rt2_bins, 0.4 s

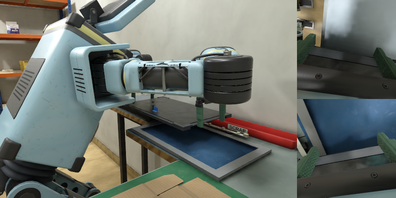R 410 -382 85, -1 -5 -100, -100 8 1, 110. L 449 87 85, 0 6 -100, 100 -8 0, 110. Base. Camera -221 -806 332, 61 77 -22, 78 -62 -2

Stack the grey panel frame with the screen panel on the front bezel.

0 104 54 128 129 128 130 0 104 54 129 128 128 130 0 128 128 128
